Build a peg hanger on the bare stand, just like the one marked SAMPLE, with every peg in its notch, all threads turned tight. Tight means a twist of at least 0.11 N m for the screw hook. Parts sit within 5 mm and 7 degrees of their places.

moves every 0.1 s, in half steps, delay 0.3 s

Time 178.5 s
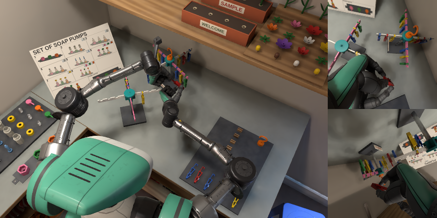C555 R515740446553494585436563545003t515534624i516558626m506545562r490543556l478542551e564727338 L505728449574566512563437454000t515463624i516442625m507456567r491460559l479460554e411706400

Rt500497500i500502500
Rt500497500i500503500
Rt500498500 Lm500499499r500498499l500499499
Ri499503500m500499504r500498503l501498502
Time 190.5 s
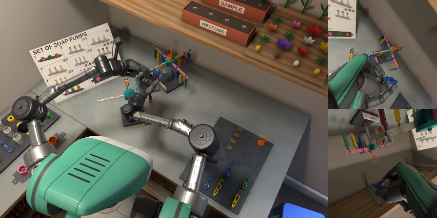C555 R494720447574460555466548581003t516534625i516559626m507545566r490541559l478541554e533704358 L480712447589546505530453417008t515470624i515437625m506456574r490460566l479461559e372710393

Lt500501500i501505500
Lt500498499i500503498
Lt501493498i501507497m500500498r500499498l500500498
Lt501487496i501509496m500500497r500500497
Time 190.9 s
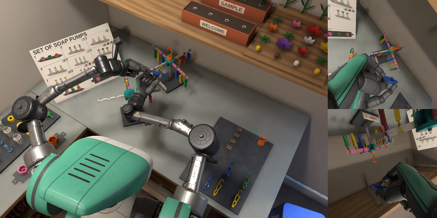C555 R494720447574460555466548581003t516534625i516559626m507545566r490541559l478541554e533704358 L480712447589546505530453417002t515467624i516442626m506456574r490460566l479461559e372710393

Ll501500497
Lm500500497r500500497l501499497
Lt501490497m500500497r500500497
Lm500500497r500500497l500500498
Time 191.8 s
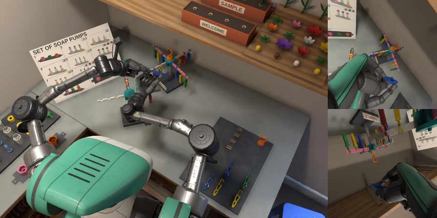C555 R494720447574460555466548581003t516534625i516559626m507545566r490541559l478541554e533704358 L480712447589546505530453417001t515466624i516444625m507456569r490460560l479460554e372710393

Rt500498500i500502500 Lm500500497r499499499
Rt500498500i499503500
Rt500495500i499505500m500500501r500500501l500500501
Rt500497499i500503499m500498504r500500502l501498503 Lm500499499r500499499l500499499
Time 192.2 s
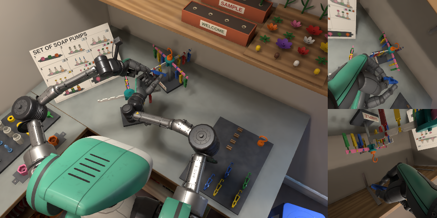C555 R494720447574460555466548581005t516533625i516560626m507545566r490541559l478541554e533704358 L480712447589546505530453417001t515466624i517444625m507456566r491459558l479459552e372710393

Rt499499499r500500503
Rm499499504r499500503l500499504
R499500498m499499503r499500503
R494502496m499500502r500500502l500500502
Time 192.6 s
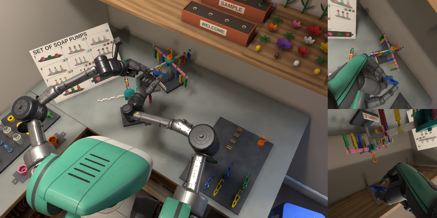C555 R494720447574460555466548581010t516529625i515564626m507544567r490541560l478540555e533704358 L480712447589546505530453417001t515466624i517444625m507456563r490459557l478459551e372710393

R489506489m500500502r500500502l501500501
R480514476498502505500m500501502l501500501
R476520460494504511500r500499501 L499500503501502504500
R490528433479508528500r500499501 L498506512501504513500
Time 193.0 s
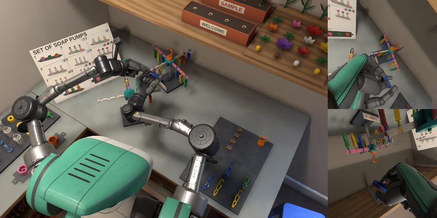C555 R494720447574460555466548581009t515529624i516564625m506542572r490541564l478539558e532704358 L480712447589546505530453417001t515466624i517444625m507455563r490458556l478458551e372710393

R514534411467512546500e544514487 L498512522500506522500
R536538395455516561500e568520475 L500520532499510530500e536480514
R547542391452518569500e579532466 L502526538500512537500
R553544391449518572500e585542455 L504526537500512539500
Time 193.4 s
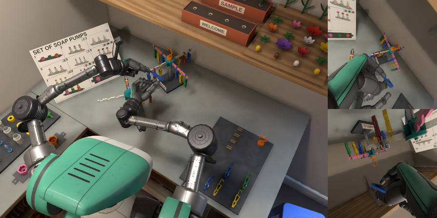C555 R490725439578471555464550578009t515529624i516565625m506543574r490540565l479539559e533706358 L480713449587549504530454416001t515466624i517444625m507455563r490458556l478458551e373710393

R558548393449518572500 L505530535500512539500t503490497r500499499
R562552396448518570500 L508532531500514539500
R565556399446516571500 L511534528503514540500
R569558404447516573500 L514534525503514540500
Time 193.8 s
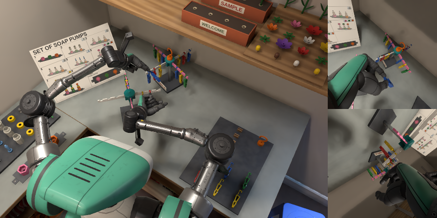C555 R498736417584526547447553566010t515529624i516565625m506543574r490540566l479539559e548712352 L480719455573568498534461414001t515466624i517444625m507455563r490458556l478458551e382705396

R574560406447516573500 L515536522503514540500
R577564407449516572500 L518538519505514539500
R578570409449514572500e562534346 L519540516505514539500
R579574412450514574500e544518347 L522542513504514537500
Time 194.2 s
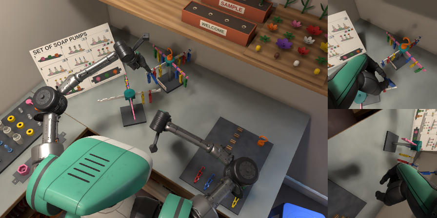C555 R510749395562576520429544554010t515529624i516565625m506543574r490540566l479539559e567725334 L481727461551586492534471410001t517466624i517444625m507455563r490457556l478458550e395702399

R581576418450514574500e527506362 L525542509504514537500
R579578423452514569500 L527544504506516536500
R572578433457512560500 L526546496505514535500
R549574455471508542500 L522546485503510525500
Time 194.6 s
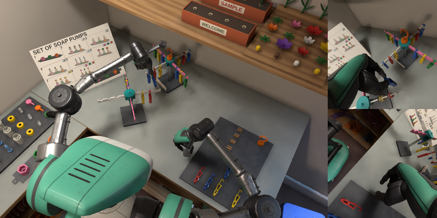C555 R523764375518597485416523550010t515529624i516565625m506543574r490540566l479539559e579733305 L483736465525596490531482406001t517466624i517444625m507455563r490457555l478458550e409702399

R525564477485504521500 L516542474501506514500
R506546493 L507530475
R499526498 L502516484
L499506492
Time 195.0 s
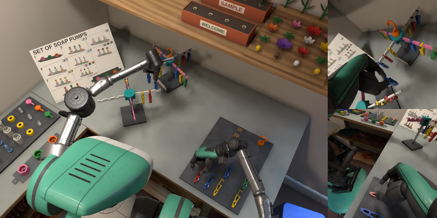C555 R535779361476588458415502553010t515529624i516565625m506543574r490540566l479539559e581734288 L488745464501600491524491403001t517466624i517444625m507455563r490457555l478458550e421703398

R499502498500500500500
R500500500 Lt500490497
hold
R500500500
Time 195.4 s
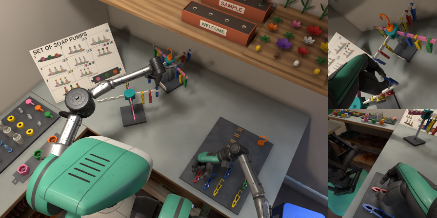C555 R536785360473586456416501554010t515529624i516565625m506543574r490540566l479539559e580736288 L489750460499600491523492403001t517466624i517444625m507455563r490457555l478458550e420705398

R500504500 L500498496502500499500e496494500
R500508500 L501500493506500500500e491490499
R498516501502500499500 L502502488509500501500
R498520501 L502504484511498500500
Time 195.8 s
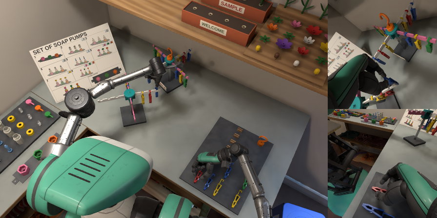C555 R536786360473586456416500554010t515529624i516565625m506543574r490540566l479539559e580736288 L489750460499600491523492403001t516466624i517444625m507455563r490457555l478458550e420705398

R498522501 L502506484
R500518500 L502506488
R499514498 L502504488
L501502487
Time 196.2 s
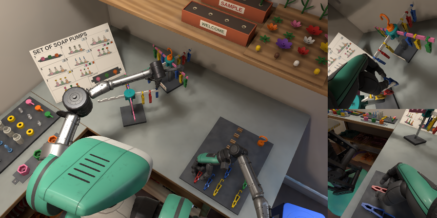C555 R536788360473586457416500554010t515529624i516565625m506543574r490540566l479539559e580736288 L489750458499600497524497403001t516466624i517444625m507455563r490457555l478458550e418704398

R500502500 L501500487
L503500490
hold
hold
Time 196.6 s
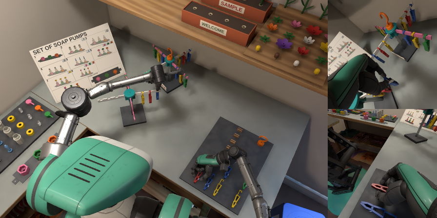C555 R536791360473586457416500554009t515529624i516565625m506543574r490540566l479539559e580737288 L490751456499600498524498403001t516466624i517444625m507455563r490457555l478458550e417704399

hold
Rt499502500i500498500 L499502498503498503500
Rt499504500i500496500 L501504497504498505500
L501508497504498505500
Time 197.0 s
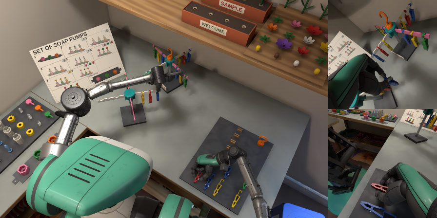C555 R536791360473586457416500554009t516529624i516565625m506543574r490540566l479539559e580737289 L490751455499600498524498403001t516466624i517444625m507455563r490457555l478458550e417704399

Rt499505500i500496500 L499510498501498504500
Rt499505500i500496500 L500512500
Ri500496500 L499508503
Rt499502499i500498499
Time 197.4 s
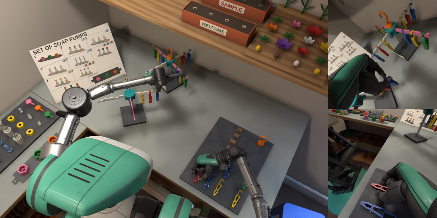C555 R536791360473586457416500554006t516532624i516562625m506543574r490540566l479539559e580737289 L490752454497600500525501403001t516466624i517444625m507455563r490457555l478458550e418704399

Rt499506498i501494498m500500499r500500499l500500499
Rt500511496i502491496m500500497r500500497l500500497
Rt500512496i502490497
Rt500512496m500500497r500500497 Lt502493498i501507497
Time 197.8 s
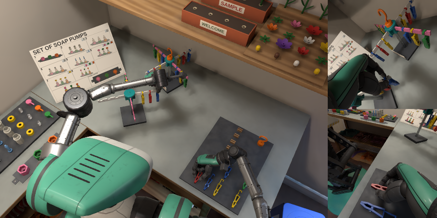C555 R536791360473586457416500554003t516533625i516560626m506543574r490540566l479539559e580737289 L490754454496600500526501403001t516466624i517444625m507455563r490457555l478458550e418705399

Rt499508498i500493498m500500497r500500497l501501498 Lt501498499i500503499
Rt499504499i500496499m500500497l501501498 Lt500501500i500499500
Rm500500497r500501497l500501498 Lt499501500i500499500
Rm500500497l500501498 Lt500501500i500498500
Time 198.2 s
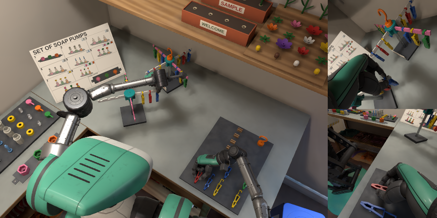C555 R536792360473586457416500554001t516535624i516559625m506544571r490540563l479539557e580737289 L490754454496600500526501403001t516466624i517444625m507455563r490457555l478458550e418705399

Rr500501499l500500499 Lt500502500i500498500
Lt500504500i500496500
Lt500503500i500495500m500500502r500501502l500501501
Lt500501500i499496500l501503503
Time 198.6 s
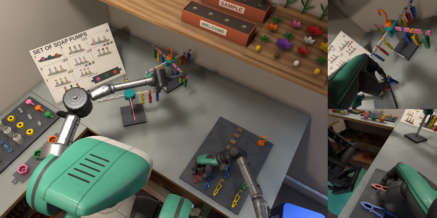C555 R536791360473586457416500554002t516534624i516560625m506544567r490541559l479541554e580737289 L490754454496600500526501403004t516468624i517442625m507455563r490457555l478458550e418705399

Li499497500m500501507r500501505l500501504
Lm500503506r500501504l501502504
R500496500 L500492500m500501507r500501507l500501505
R500490500 L501484497i499500500m500500505
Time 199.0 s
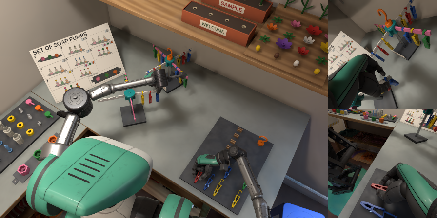C555 R536791360473586457416500554002t516534624i516560625m506544566r490541559l479540554e580737288 L490754454496600500526501403010t516471624i516437625m507455564r490458557l478459552e418705399

R497472499 L501466497t499500501r500500504l500500503
R496454501 L500452494499504498500r500500502l501500502
R487438510509492501500 L499446481493518492500m499500501
R473432524519484503500 L499454464486536486500
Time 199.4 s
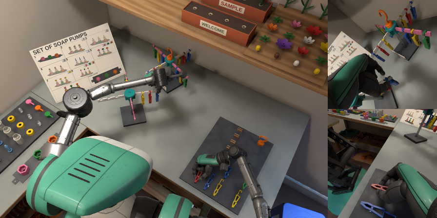C555 R536791360473586457416500554002t515534624i516560625m506544566r490541559l479540554e580737288 L490753454496600500526501403009t516470624i516436625m507457572r490460564l478461557e418704399

R452434543533472506500 L497466449479554480500e421496506
R437444557544464508500 L497474439473566476500e416508505
R429450565551460510500e489522565 L497478434470570473500e420522504
R428450567554458511500t501505499i501494498e485520571 L500480431469572471500e434532502
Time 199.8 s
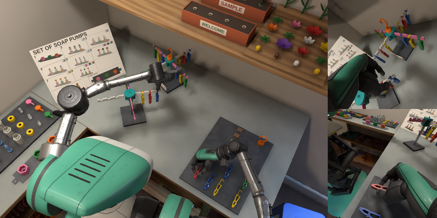C555 R533780362474589461413496549002t515534624i516560625m506544566r490541559l479540554e580736290 L491743451501600495514495401009t515470625i515436625m506457574r490460566l479461559e413701399

R428450567556458510500t501507498i501492497r500501499l500500499 L502480430468574470500e451536502
R428454567556458510500t501508498i501491497m500501498r500501498l500501499 L502480430468574470500
R429454569554458511500t501510497l500501498 L503480432471570471500
R428456568552456512500t502511497i502490497m500501498r499501498 L503488436474564474500
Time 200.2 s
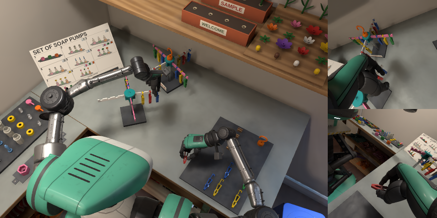C555 R520769376476596486404479520002t515534624i516559625m506544566r490541559l479540554e578740302 L491738437511596474466479408009t515470625i515436625m506457574r490460566l479461559e397705399

R432456566551458510500m500500498 L505502447479548480500
R438460559549464509500t501510497i501491497 L505516457487530488500
R454470542535474507500t501508497i501492497m500500499r500501499l500500499 L504518473
R474482526521484504500t501509497i501490497 L502514484497504499500
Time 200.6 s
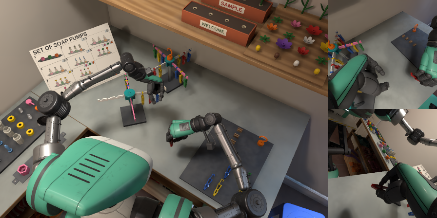C555 R505760391468594514406471480002t516534624i516559625m506545564r490542557l478541552e571744319 L491734422511587451423476440009t515470625i515436625m506457574r490460566l479461559e393712400

Ri501492497
R499498503504498500500t500505499i500495499l501500500
Rt500504499i500496499m500500502r500499501l501500501
R499500498m500499503r500499502l501499502
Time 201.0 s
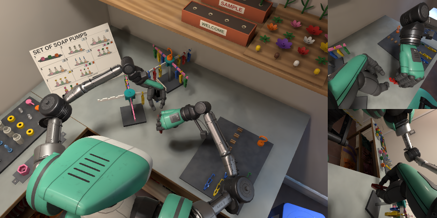C555 R495753401459586530414475455002t516534624i516559625m506545563r490543556l478541551e564746330 L492737416508583445415477453009t515470625i515436625m506457574r490460566l479461559e393717400

L499500498
Rr500499502l500499502 L499504498499500498500
L500508496499502496500
L501514491498502494500
